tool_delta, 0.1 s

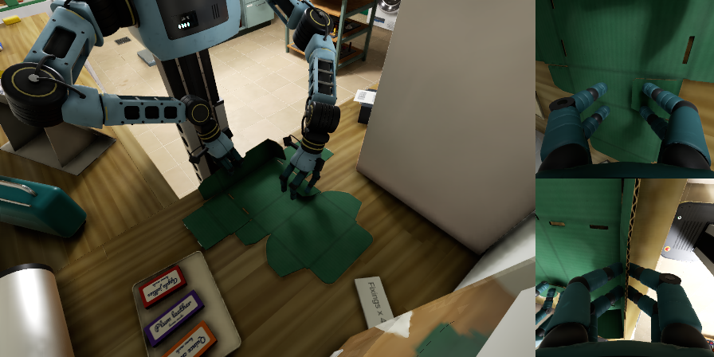R -145 610 567, 29 95 -5, -66 24 71, 0, tips 19 -7 127, 19 5 127, -19 5 127, -19 -7 127. L 42 616 483, -29 93 -24, 70 37 61, 45, tips 19 31 131, 19 -30 131, -19 -30 131, -19 30 131. Base. Camera 656, -5 76 65, 100 6 0

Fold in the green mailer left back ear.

R501500504499500499500t500517491i500468475m500468474r500534472 L500499511500500500501t500500500i500500500m500500500r500499500 B500500500
